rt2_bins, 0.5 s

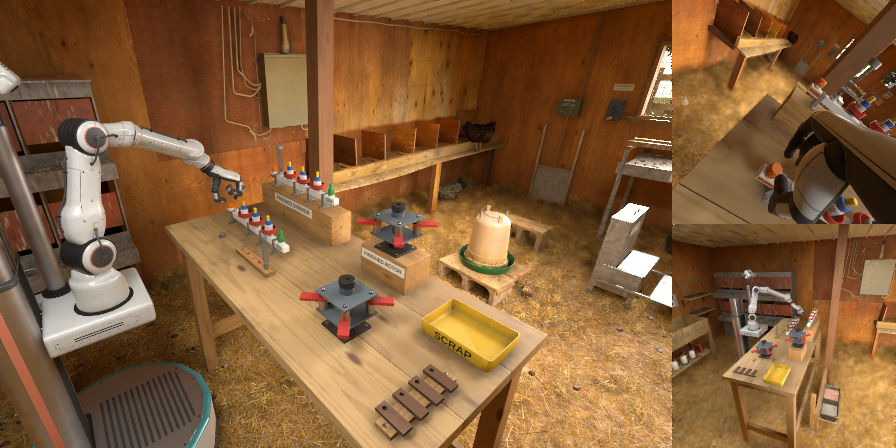R 625 253 956, 4 0 -100, 100 2 4, 19, tips 24 39 155, 24 95 156, 9 63 100, -14 58 87, -31 56 79. Base. Camera 77 -1236 1522, 56 72 -41, 79 -61 0

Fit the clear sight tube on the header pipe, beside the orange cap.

0 116 59 163 128 128 128 218 128 128 128 128 128 128 128 127 130 128 128 131 128 128 130 128 128 128
